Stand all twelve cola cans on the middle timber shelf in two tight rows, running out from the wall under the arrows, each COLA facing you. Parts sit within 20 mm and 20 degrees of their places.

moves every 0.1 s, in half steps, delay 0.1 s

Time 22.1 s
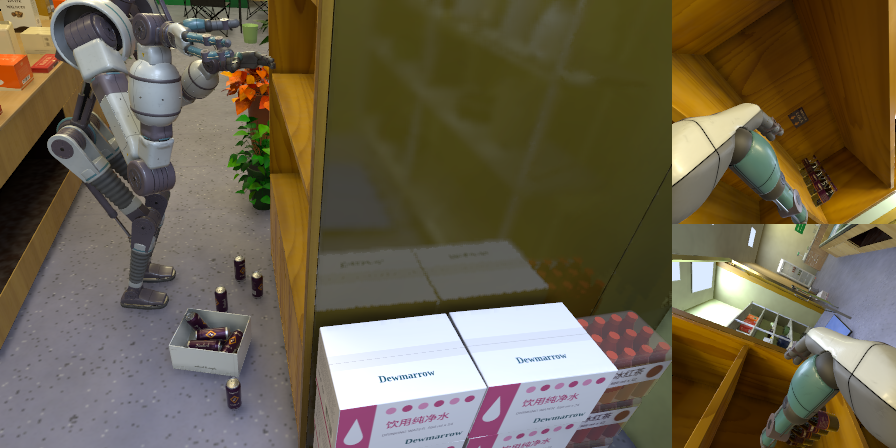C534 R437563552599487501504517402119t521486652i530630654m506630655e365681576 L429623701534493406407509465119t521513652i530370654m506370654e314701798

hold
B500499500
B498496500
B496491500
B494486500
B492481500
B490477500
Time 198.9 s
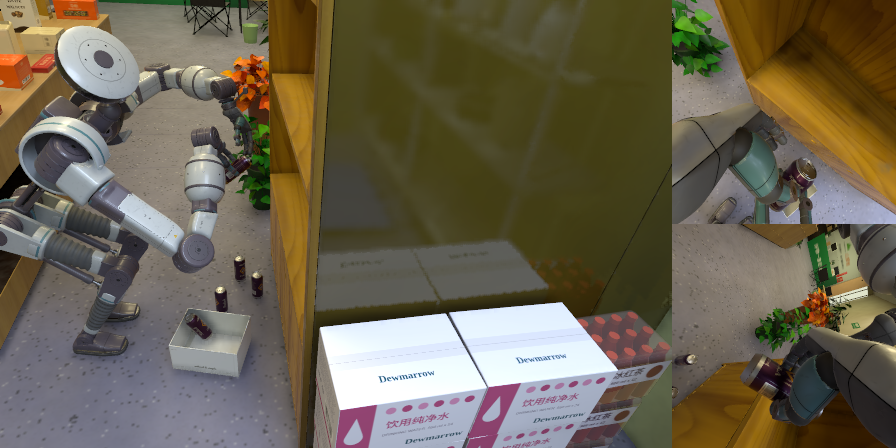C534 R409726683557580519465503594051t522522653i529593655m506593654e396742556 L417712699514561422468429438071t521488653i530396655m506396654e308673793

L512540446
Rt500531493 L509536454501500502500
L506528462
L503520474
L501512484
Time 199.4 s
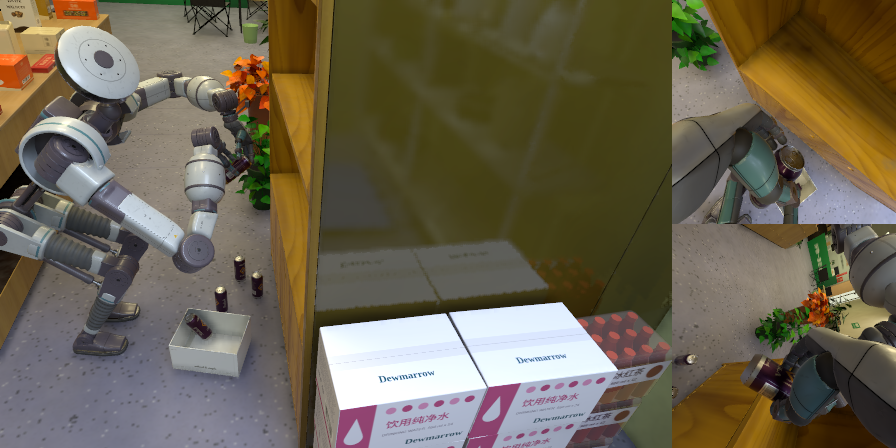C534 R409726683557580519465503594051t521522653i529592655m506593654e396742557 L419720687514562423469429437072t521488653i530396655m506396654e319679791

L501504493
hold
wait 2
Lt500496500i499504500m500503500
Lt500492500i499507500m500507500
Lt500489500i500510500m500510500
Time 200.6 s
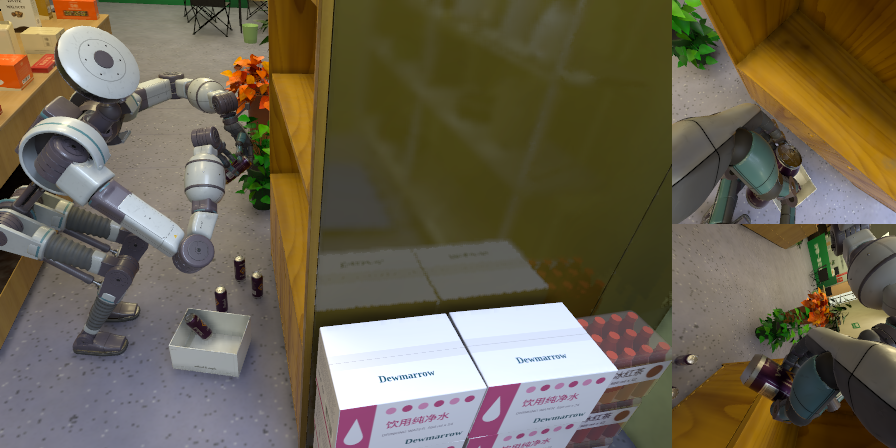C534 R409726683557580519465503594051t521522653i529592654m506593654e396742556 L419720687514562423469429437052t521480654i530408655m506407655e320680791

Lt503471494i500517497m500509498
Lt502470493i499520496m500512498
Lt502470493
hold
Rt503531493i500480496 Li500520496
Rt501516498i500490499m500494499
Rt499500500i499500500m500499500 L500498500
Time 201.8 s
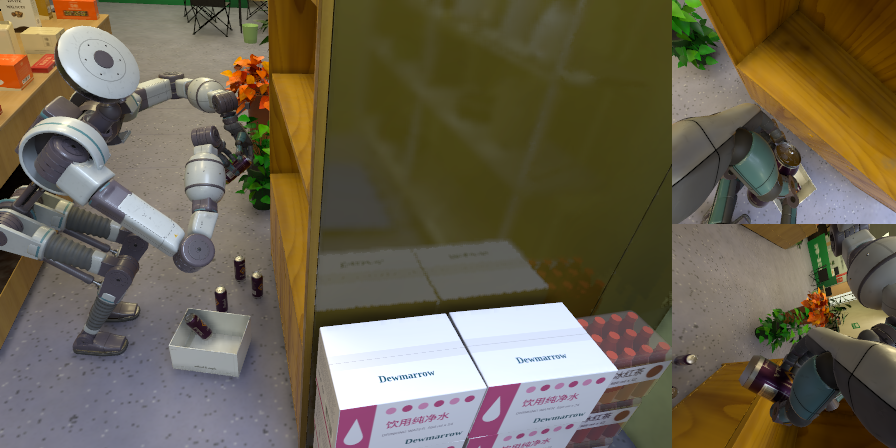C534 R409725683557580519465503594056t520519653i529595655m506596655e397742557 L419720687514562423469429437050t520477653i530409655m505406655e320680791

R489492496t501493500i500508499m500508499
R481484493t501491501i500509500m500509500
R475472490500498500500t501495500
R470468483500496500500m500502500 L501496497500500500500
R468474475503490501500e505490482 L501492493499500498500
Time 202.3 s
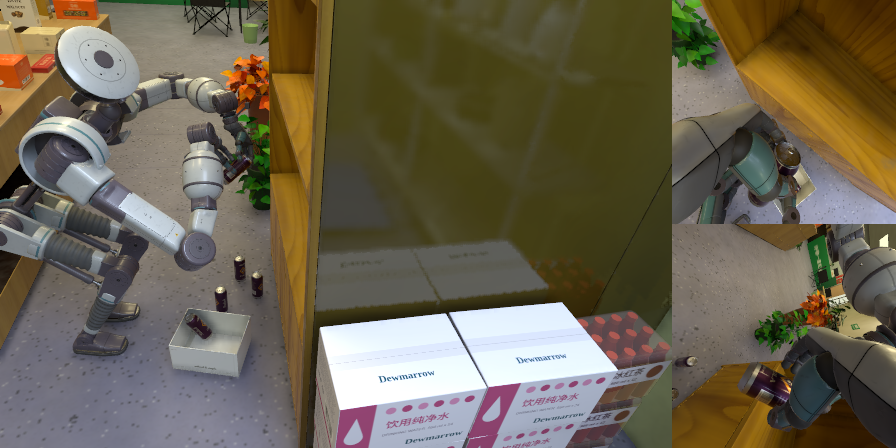C534 R405721681557580519464502593074t521511653i529604655m506605655e398741558 L419720687514562423469429437050t520477653i530409655m505406655e320680791

R471494467504484500500i501501500 L505480482497502495500
R479516459506478499500 L507462472498502492500e515492499
R488544451507470501500 L512444464497502488500
R498568444509464500500 L513426456496502486500
R507586439511458499500e429528372 L515416451494504483500
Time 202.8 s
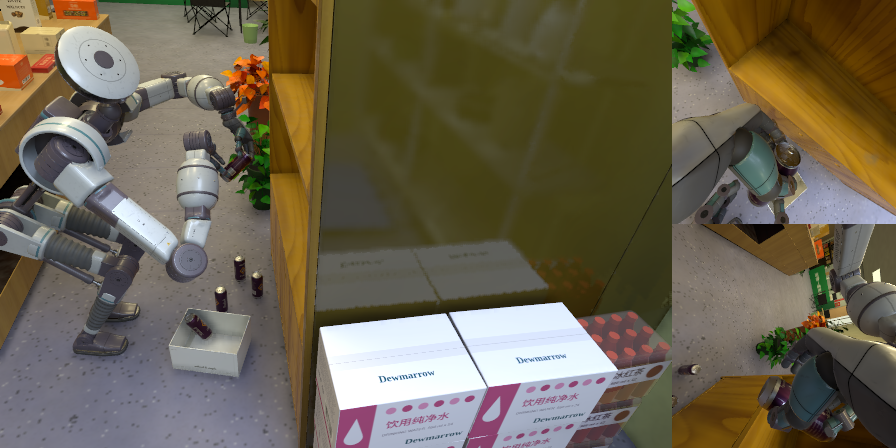C534 R399726670551579536445498583074t521511653i530605655m506605654e390745539 L422709679518559421461431439050t520477653i530409655m505406655e325679789

R513594439512456497500e428516375 L517408448493504481500
R518592439512456497500e432506388 L518404449493504481500t505469493m501512496
R518592439511458495500e439502407 L519402451491504482500
R521588437510458493500e448498427 L519400456491506482500
R523588436509458491500 L520400462491506482500
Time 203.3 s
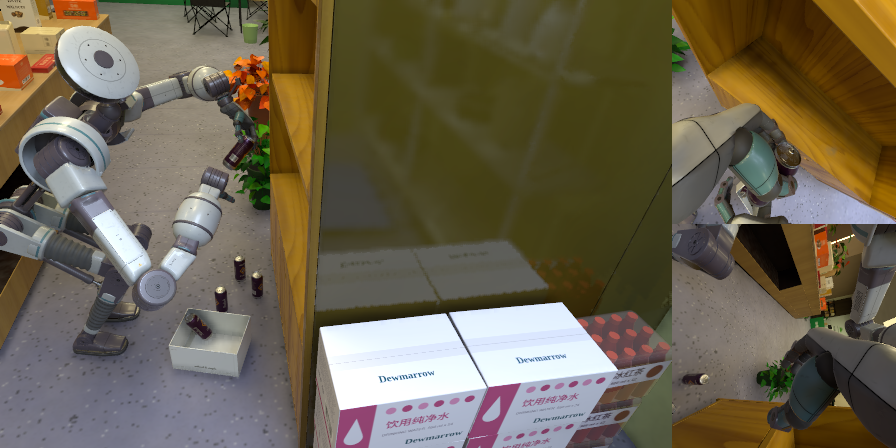C534 R403749656535572560417494556074t521511653i530605655m506605654e374748512 L427684666525551418448435444049t520477653i530409655m506406654e337676786

R526582437508458489500 L520396466491508482500
R524582438506458488500 L520396473491508482500
R524578438505458487500 L522394476491506482500e536474483
R522578439504458485500 L523394478492506484500e538472482
R518576439500458482500 L521390479494504483500e540470481
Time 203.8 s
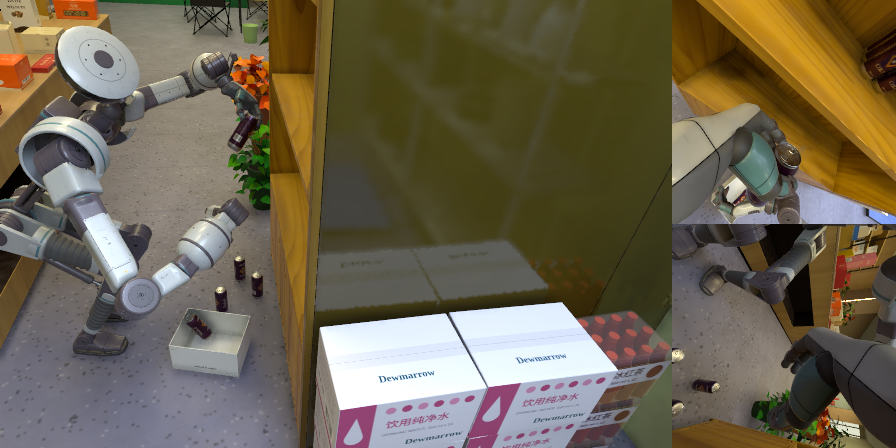C534 R408769640517565574402501522074t521511653i530605655m506605654e367747505 L432657659527542413435442451049t520477653i530409655m506406654e348671781

R516576440500458480500 L521392479497502484500e543470480
R512576441497458479500 L520394477499500483500e549466472
R508578441495460480500 L519392475500498482500e550460470
R502578444492460479500 L519394471503494483500e556448460
R499578445492462477500 L521398464506490484500e560438454
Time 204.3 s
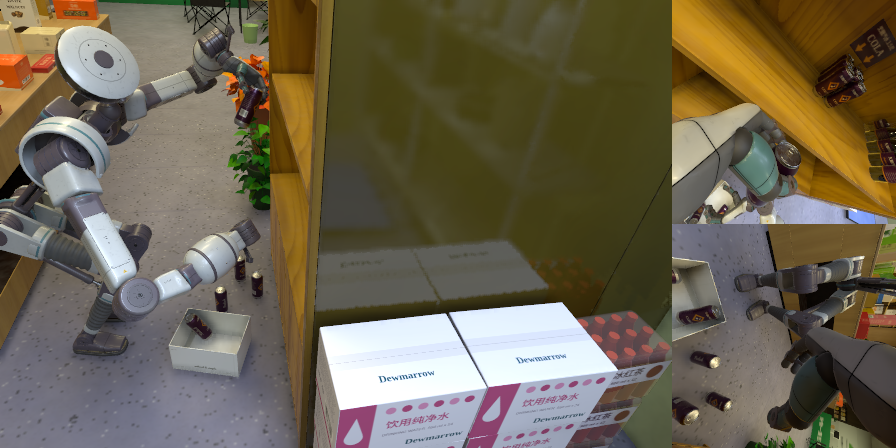C534 R410789625501564577403518486074t521511653i530605655m506605654e367745503 L437630653533538414427452451049t520477653i530409655m506406654e361661774

R494578450492462477500 L523404456508484483500t506469493
R489580452490462478500 L525414450512482483500
R488578455487462477500 L532428445516478483500
R481582456485462478500 L542444445518476483500
R479584459483462479500 L553466444519472484500
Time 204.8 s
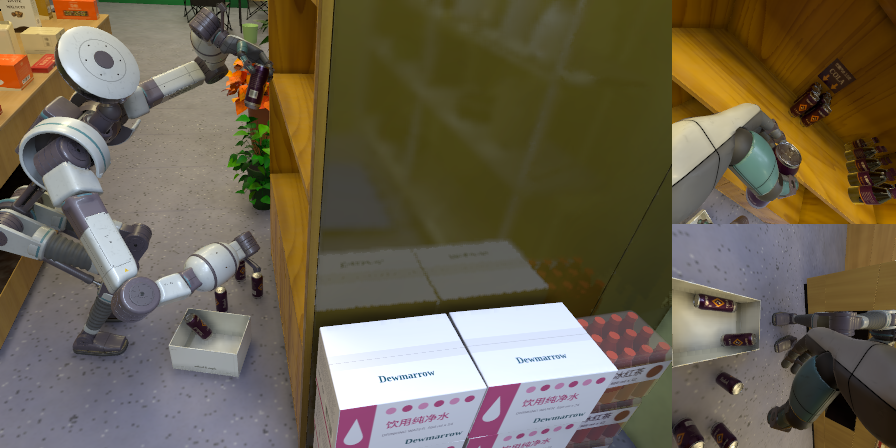C534 R407807614490570570416532456074t521511653i530605655m506605654e368745502 L444611642550541424430467437049t522478653i530409655m506407654e374646761

R474586464484462481500 L564486448520472486500e553442420
R472586469483462482500 L574502450522472485500e548450420
R469588472481462483500 L581514455523472487500e547458416
R468590480480464485500 L583522461519474489500e543472422
R466592485481464487500 L588524472518478491500e536482432
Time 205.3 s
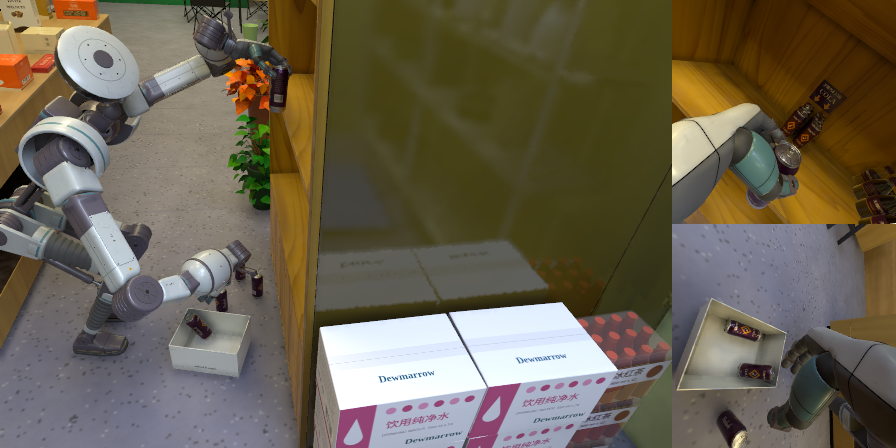C534 R400830604480581554442535426074t521511653i530605655m506605654e368746505 L463609630570546446444489418049t522478653i530409655m506407654e388632740

R464592488481468489500 L589522482514482493500e531492443
R463586493485472492500 L585516493511486495500e522496458
R467578496486480493500 L575510500505492496500e516502473
R471566500489486496500 L563506508503496496500e512508483
R478550501494492496500 L547504511t503469493e507508492
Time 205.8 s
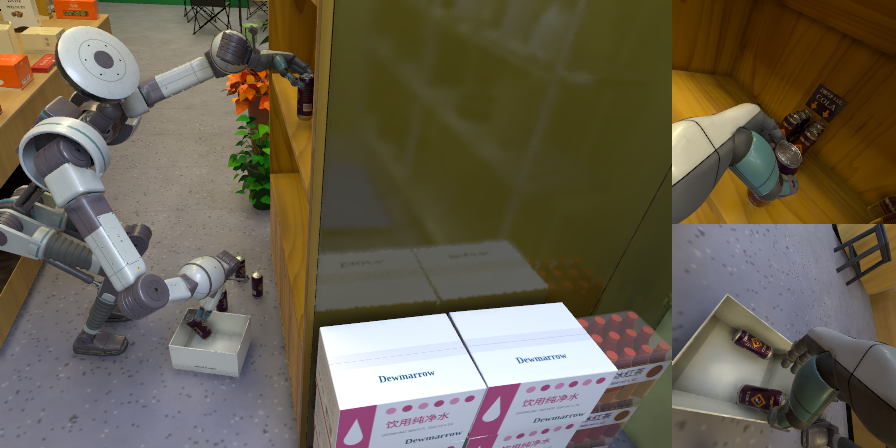C534 R392853601474589537464527411074t521511653i530605655m506605654e369752513 L484613627578547459454500411049t523478653i530409655m506407654e395629726

R484534503 L533502509e502504499
R489520501499498498500 L519500507e502504499
L508500503
hold
R500500500
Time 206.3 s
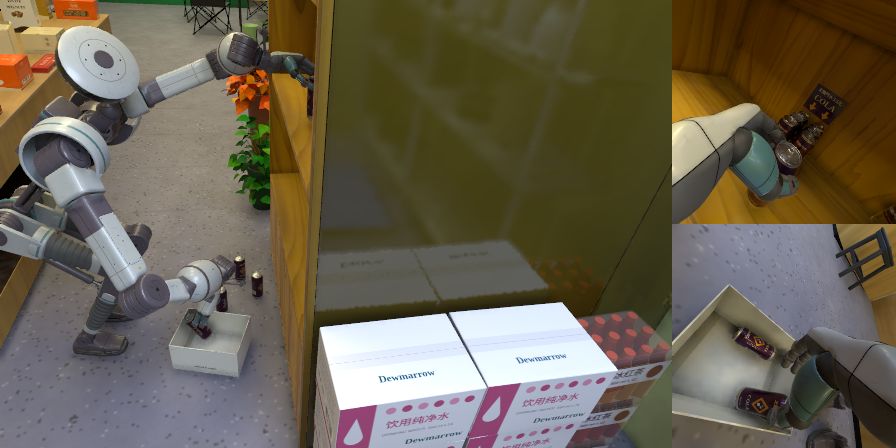C534 R389859601474590535467526409074t521511653i530605655m506605654e368755517 L491614629579547460454500411049t522478653i530409655m506407654e396630725

hold
hold
R493514503498500496500t500501500i500499500 L509500500
R485532505495498494500 L523500502503500501500
R473554508492496488500 L542504505
R469566510491496486500 L554506508503498501500t502469493e507500486
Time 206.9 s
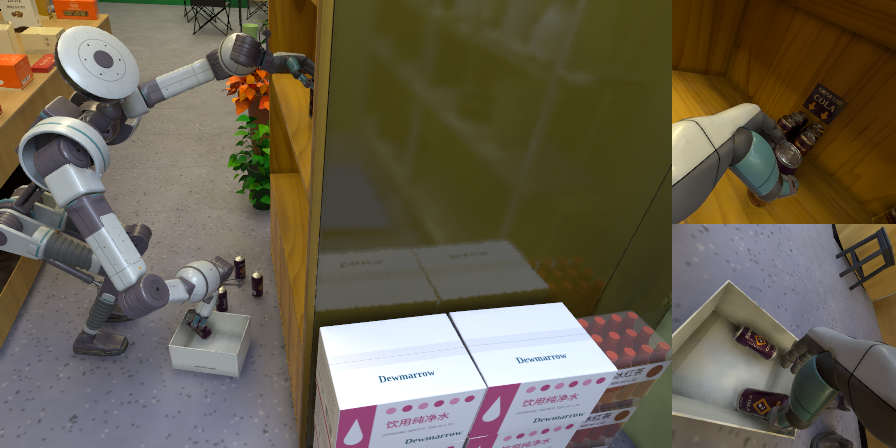C534 R387864602476592533469525408073t521511653i530605655m506605654e367756518 L494614629578548460454501411049t522478653i530409655m506407654e396631724

R466570507493498490500 L558508510503498501500
R469564506 L554504512
R472552502498500496500 L547506511
R479540503 L537508509
R485526496 L525510506e503504496
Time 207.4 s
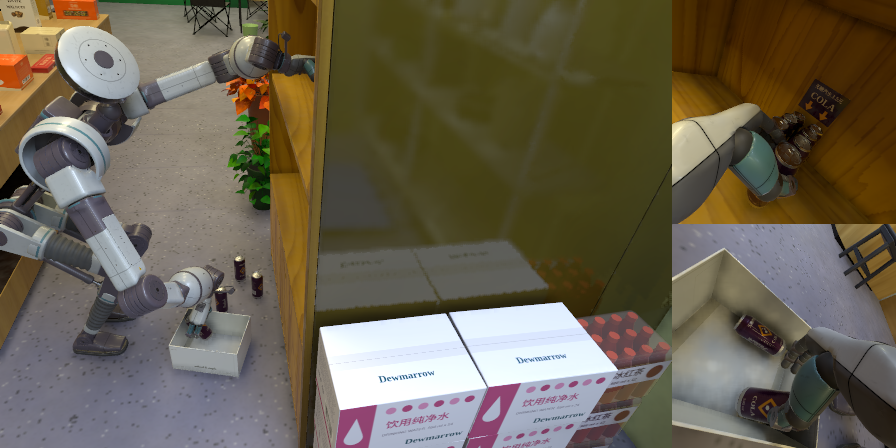C534 R379881603482594529472523407073t521511653i530604655m506605654e362764526 L508616632578549462455502411049t521478653i530409655m506407654e399633720

R489518490 L512508503
R498508481 L505504502
R501502475 L500502500
R503500470
R505500473 L498500501
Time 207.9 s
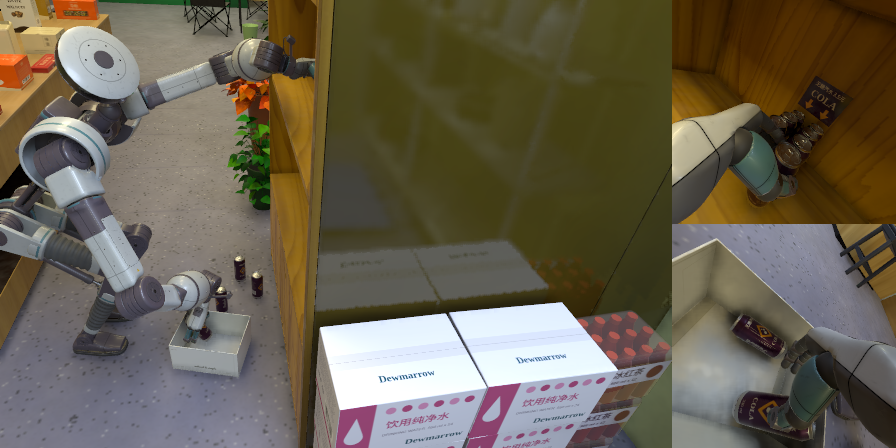C534 R378883599482594529472523407073t521511653i530604655m506605654e360763523 L510618632578549462455502411049t521478653i530409655m506407654e400634720

R508496481
R513492490
R515482499
R516472510
R508458523
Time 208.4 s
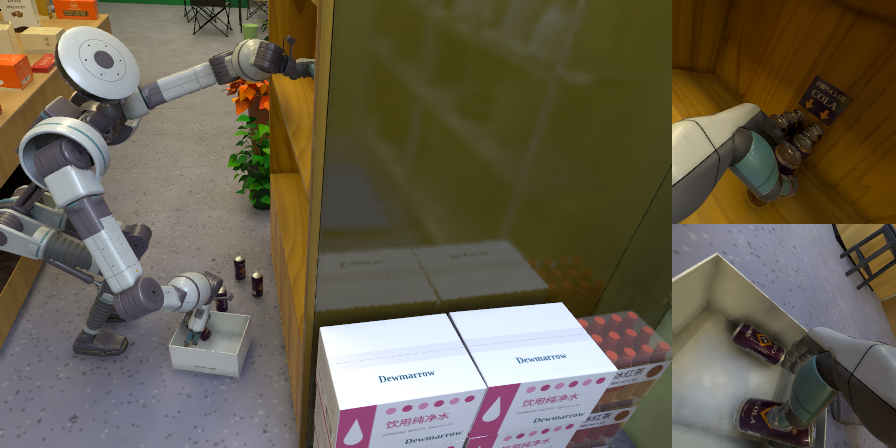C534 R381880596482594529472523407073t521511653i530604655m506605654e361762520 L510618632578549462455502411049t521478653i530409655m506407654e399634720

R501446530
R499438536
R499438536
R498448529
R497462521
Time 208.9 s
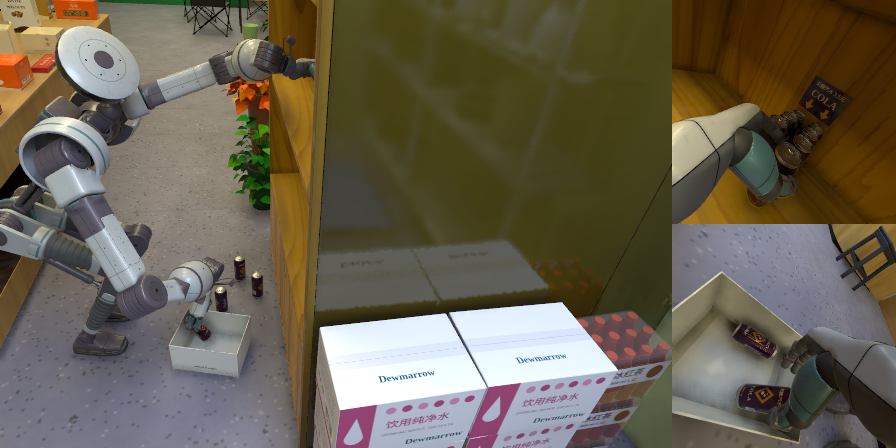C534 R381866604483594529472523407073t521511653i530604655m506605654e364760520 L510618632578549462455502411049t521478653i530409655m506407654e399634720

R499480512
hold
hold
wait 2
L497502499
L497506499
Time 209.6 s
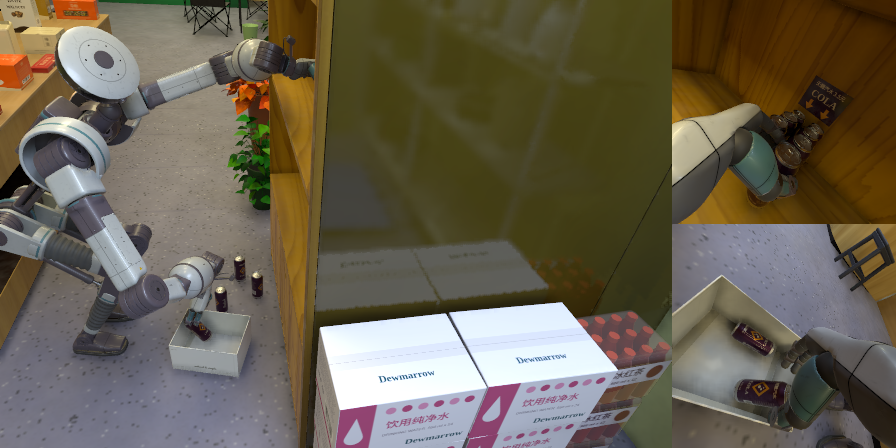C534 R381863606482594529472523407073t521511653i530604655m506605654e365759521 L510619632578549462455502411049t521478653i530409655m506407654e400634720

L500508500
L501506502
L500498500
hold
L500498500
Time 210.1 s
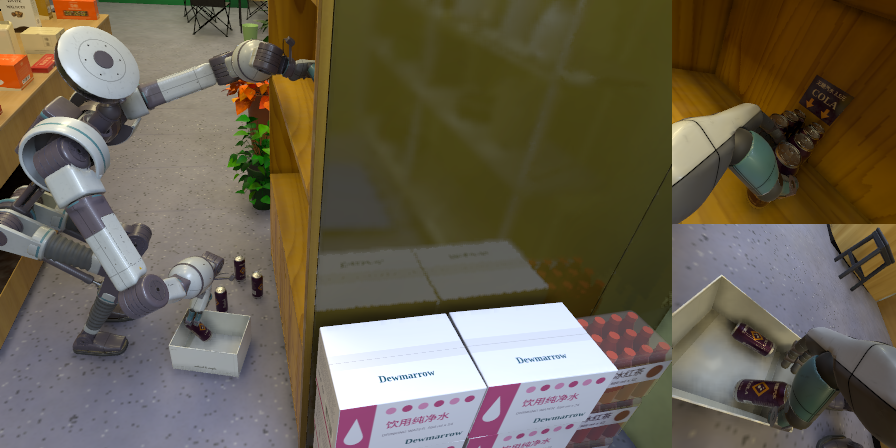C534 R381863606482594529472523407073t521511653i530604655m506605654e365759521 L510619632578549462455502411049t522478653i530409655m506407654e400634720

hold
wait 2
R488502499499500498500t500503500i500497500m500497500 L500500500t501484497i499510498m500506499
R478506499500498496500t500506500m500498500 Lt499500500i500501500m500501500
R462516500499496494500t500502500i499500500m500499500 Lt500501500i500499500m500499500
R458524500498496492500t500502500i500499500m500499500
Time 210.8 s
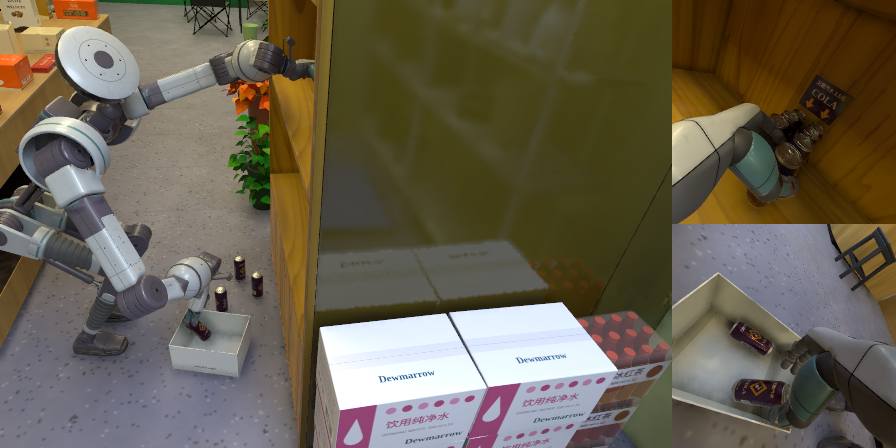C534 R377864606484595528474524406067t521515653i530602655m506603654e364760520 L510619632578549462455502411053t521480653i530408655m506406654e400635720

R461536503498498492500t500499500 Lt500499500i500499500m500499500
R473544504 Lt500500499i500499500m500499500
R484548508 Lt500504500i500495500m500495500
R493546508499500498500 Lt500505500i500493500m500494500
R499538507 Li500495500m500496500
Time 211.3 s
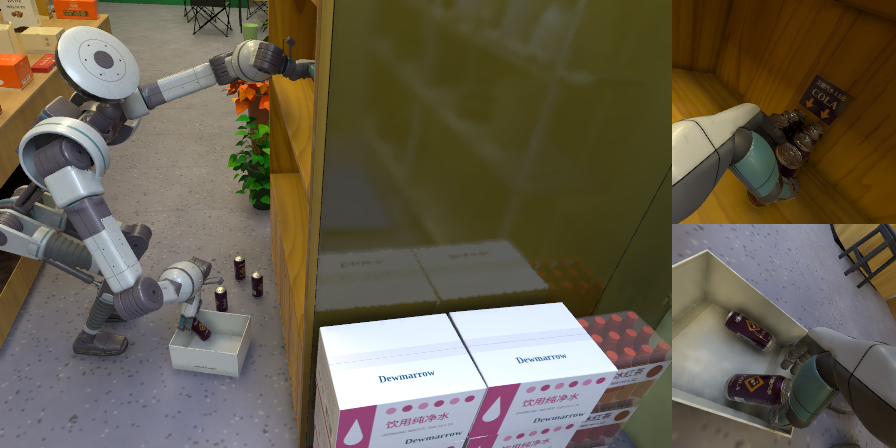C534 R371874607487595528475524406067t521515653i530602655m506602654e360764522 L510619632578549462455502411059t522482653i530404655m506402654e400635720

R499530507 Lt500501500i500498500m500499500
R498522505 Lt500499500m500501500
R498514505
hold
hold
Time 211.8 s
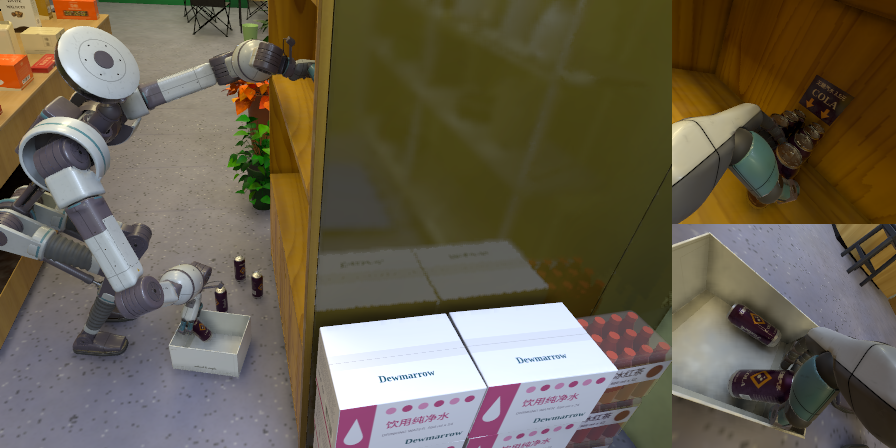C534 R371880609488595527476524406067t521515653i530602655m506602654e359766527 L510619632578549462455502411063t522484653i530400655m506400654e400635720

R500500500
hold
Rt500502500i500498500m500498500
Rt500505500i500495500m500495500
Rt500509500i500492500m500492500
Rt500511500i500490500m500490500
Rt500511500i500493500m500489500
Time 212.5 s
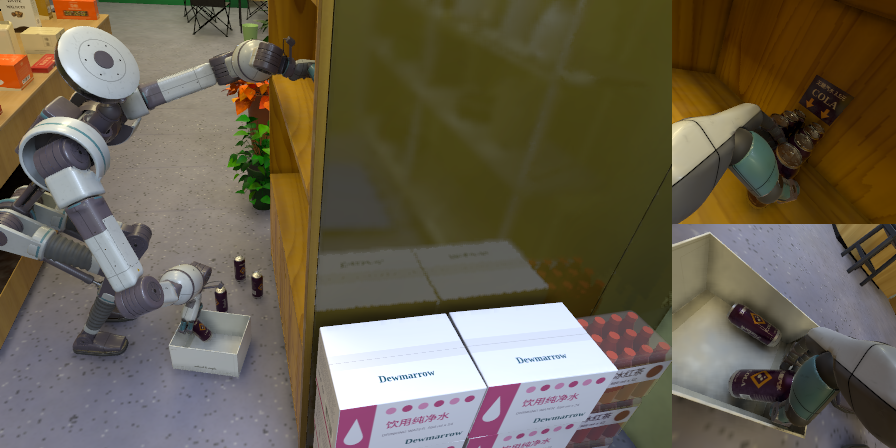C534 R371880609488595527476524406055t521521653i530595655m506596655e359766527 L510619632578549462455502411063t522484653i530400655m506400654e400635720

Rt500503499i500496499m500500499
Rt501515498i499490498m500498499
Rt502526494i499483496m500494497
Rt503529494i499481496m500491498
Rt503530493i500478495m500489497
hold
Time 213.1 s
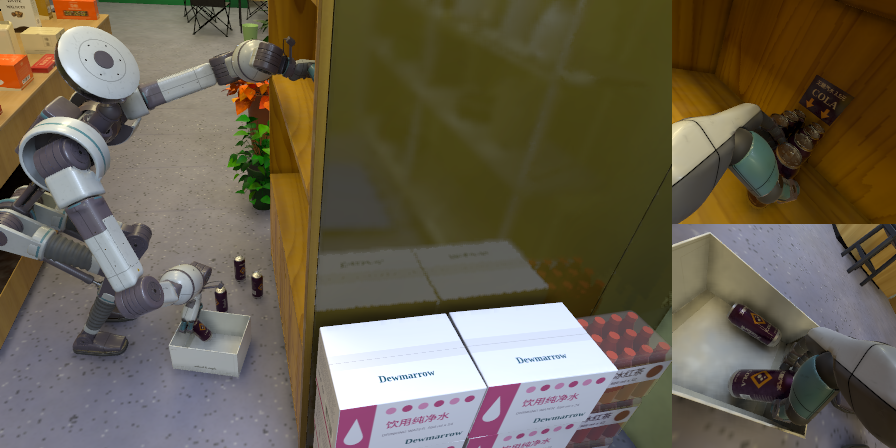C534 R371880609488595527476524406049t521523653i530593655m505593654e359766527 L510619632578549462455502411063t522484653i530400655m506400654e400635720

hold
R500490500 L493496503
R502480499 L484492508
R502464499 L472484515
R502450499 L460480519
R500430500 L445480519499502503500e479488534
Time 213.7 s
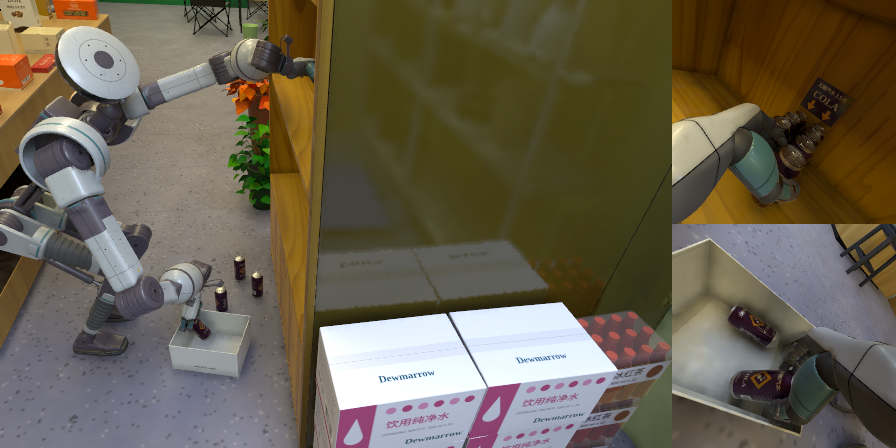C534 R371876608488595527476524406049t522523653i530593655m505593654e360765524 L506617634579549462455502411063t522484653i530400655m506401654e398634724

R502418499 L432486519496504506500e472486544
R503408501 L421494515494508512500
R502406499 L415506511492510515500
R503410496503496501500 L410522502490514520500e477514546
R506418490504492503500 L409532494487516524500e480520542
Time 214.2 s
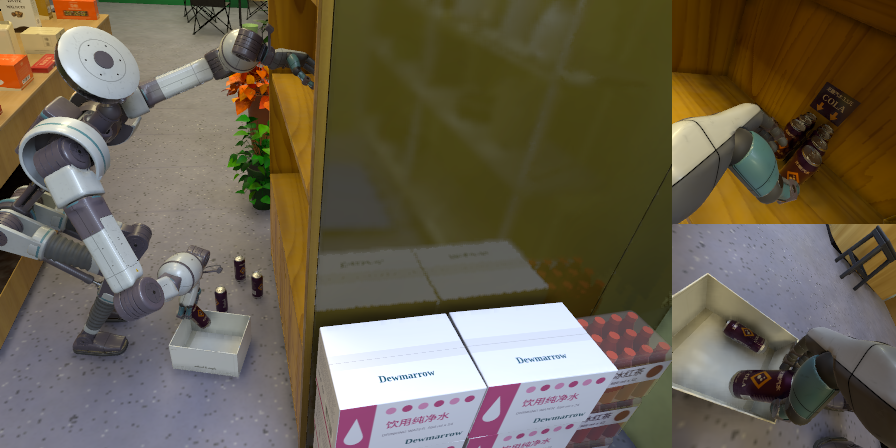C534 R371854608488595527476524406049t522523653i530593655m505593654e363758517 L487616638573552455451494413063t522484653i530400655m506401654e392634735

R511426486507488506500 L406538489485518525500e480524542
R510434480511484508500 L405544485484520527500e483530539
R518442474514478507500 L406544483484524527500e485532538
R520450468517472508500 L405544481484526527500e484536536
R523454465518468509500 L407544480484526527500e486536531
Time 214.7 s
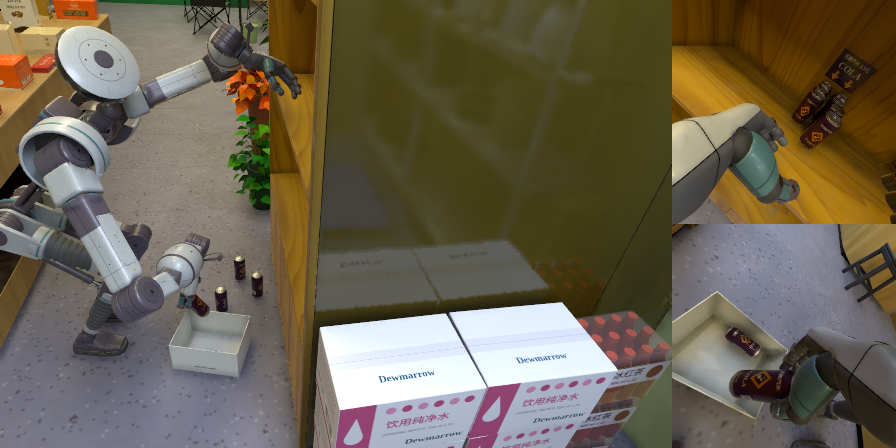C534 R373838604481593532486530406049t522523653i530593655m505593654e366750508 L465625635555558439442474423063t522484653i530400655m506401654e388639743

R526454466518466509500 L410542478484526527500e485538534
R526456466517466508500t501531492m501490498 L414544477484528527500
R526456466516466506500 L420546476483530526500
R527452468516464506500 L425550473485532525500
R527450468514464507500 L432556472486532522500
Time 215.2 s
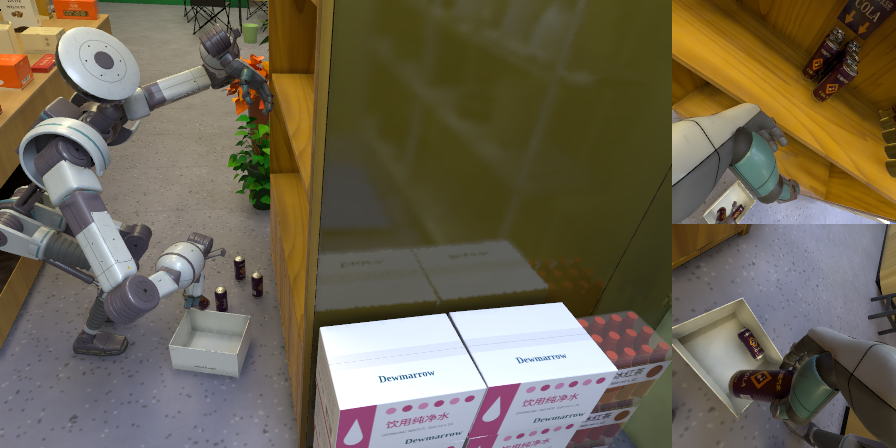C534 R379825595463585537514544411049t521524653i530593655m506593654e369735493 L439638628523556421434449445063t522484653i530400655m506401654e384653752

R526448470513464505500 L442562472486532522500e492558517
R526446470513462505500 L451568470486532522500
R525440468513462505500 L458576471488534521500
R521438466512462503500 L464584471489536519500
R523434465512464503500 L472590469491536518500
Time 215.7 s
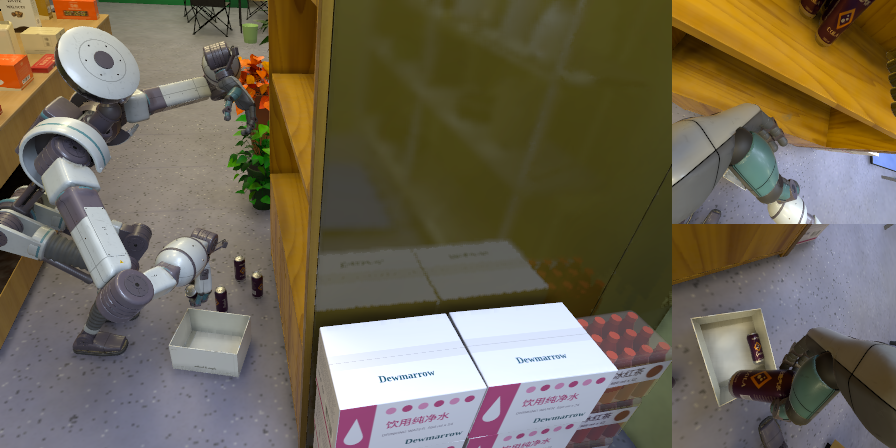C534 R385811587448579531539554426049t521524653i531593655m506593654e369722484 L425654620491549413433432470063t522484653i530400655m506401654e383669755

R521432464512464503500 L478596468492536517500
R521426461512464503500e490436460 L485600467496536515500e505572487
R519422460514462502500 L490604469497534512500e505570482
R520416458514462502500 L493606470498534510500e507566477
R516414455514462502500 L494608468500532509500
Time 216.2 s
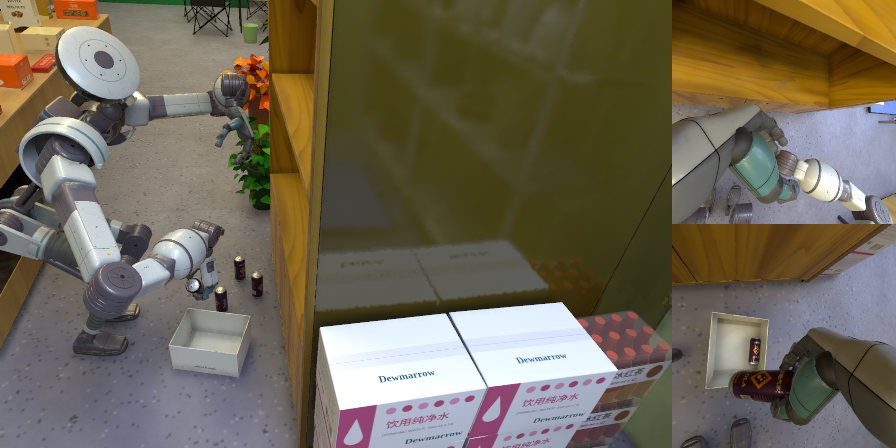C534 R389793577438576519559562448049t521524653i531593655m506593654e366707474 L419679613458541419437423493063t522484653i530400655m506401654e384688751

R518410454513464500500 L496604464501528506500
R517408452513464500500 L494604459504526503500
R517404452511462499500 L491600453503522501500
R515402453511462499500t503530492 L490594445500518500500
R515400453508462498500 L485586436496512497500e513546456
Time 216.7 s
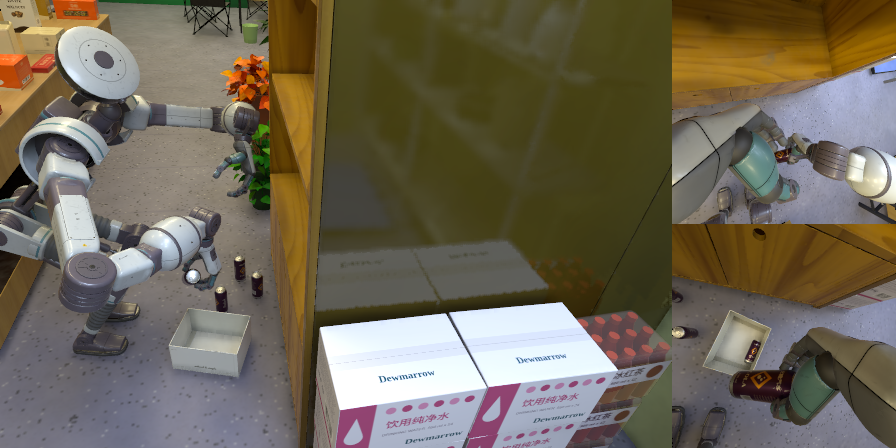C534 R393772565434575507572565474049t521524653i530593655m506593654e359695466 L416703604439540431440420507063t522484653i530400655m506401654e387700743

R518400454507462497500 L481578427494508496500
R519400456505462497500 L478570420492506497500
R518402458503462496500e475456481 L475566414488504497500
R519408460503462496500e481458487 L474556413486504498500
R517414465500464496500e483468488 L472550418486504498500
